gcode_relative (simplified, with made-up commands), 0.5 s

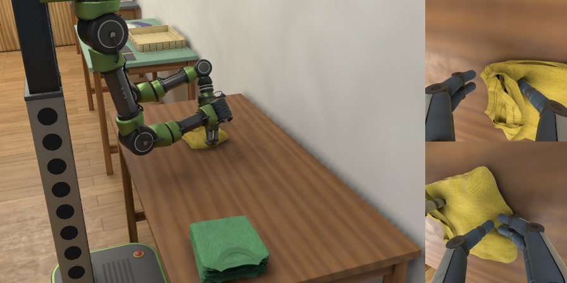R 483 45 24, 0 34 -94, -1 -94 -34, 4, tips 0 -12 145, 12 10 146, -12 9 146. L 524 211 34, 0 19 -98, 1 -98 -19, 72, tips 0 47 146, 12 -43 147, -12 -43 146. Base. Camera -49 -1675 876, 27 86 -43, 95 -31 -3

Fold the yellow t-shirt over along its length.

T1 G91 G1 X0.0 Y0.0 Z0.0 A0.0 B0.0 C0.0 S9.3
T1 M100 (middle) 0.0 2.5 0.8
T2 G91 G1 X-0.2 Y25.8 Z-0.9 A0.0 B0.0 C0.0 S64.5
T2 M100 (thumb) 0.0 -2.5 -1.0
